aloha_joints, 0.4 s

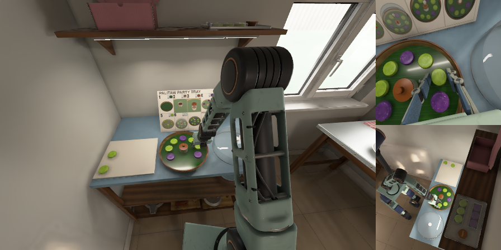R joints -14 33 1 123 4 -2 -4, 536 137 33, 43 12 -90, 26 -97 -1, 47. Torso joints 369. Camera 4 144 672, 74 8 -66, 11 -99 0
[-0.247, 0.570, 0.016, 2.140, 0.066, -0.028, -0.065, 0.34, 0.369]

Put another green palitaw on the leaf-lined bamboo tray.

[-0.244, 0.577, 0.018, 2.139, 0.065, -0.033, -0.065, 0.34, 0.369]
